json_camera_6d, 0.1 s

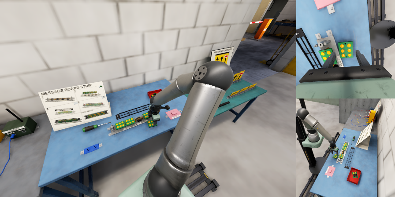R 40 163 808, -4 65 76, 26 74 -62, 65. Base. Camera 713, 0 -75 -66
{"arm": {"position": [0.040, 0.163, 0.808], "rotation": [0.964, -0.176, 0.200, 0.263, 0.741, -0.618], "gripper": 0.065}, "base": [0.000, 0.000, 0.000]}

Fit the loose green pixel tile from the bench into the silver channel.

{"arm": {"position": [0.041, 0.174, 0.819], "rotation": [0.962, -0.175, 0.211, 0.269, 0.742, -0.614], "gripper": 0.065}, "base": [0.000, 0.000, 0.000]}
